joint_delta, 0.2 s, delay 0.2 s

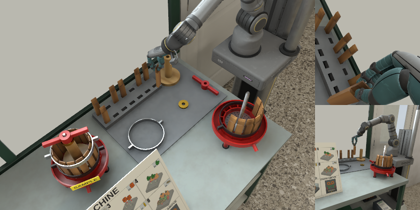R joints 13 15 11 100 135 -55 -95, 511 -114 208, 1 -1 -100, 42 -91 1, 2, tips 13 30 104, 20 45 105, 5 44 105. Torso joints 576. Base. Camera 1014 494 1024, -37 -46 -80, -73 69 -6

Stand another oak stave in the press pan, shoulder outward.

R439291578696585576358498t501510497i499496499m500495498 B500500500
